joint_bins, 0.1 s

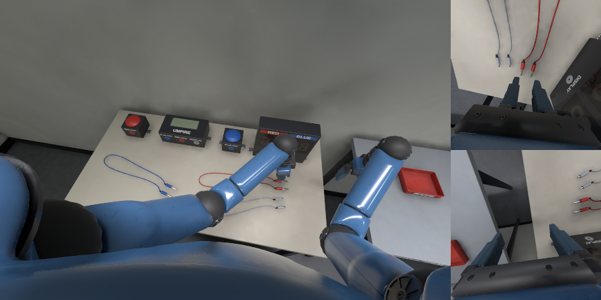R joints 27 17 96 0 -114 -27, 478 -421 198, 0 0 -100, 0 100 0, 94. L joints -41 27 70 7 -91 -43, 478 -160 147, 1 -17 -99, 99 10 0, 29. Torso joints 800. Base. Camera 97 12 911, 51 9 -85, 17 -99 0

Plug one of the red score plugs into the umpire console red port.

128 128 129 128 128 128 255 128 128 129 128 128 128 77 121 128 128 128
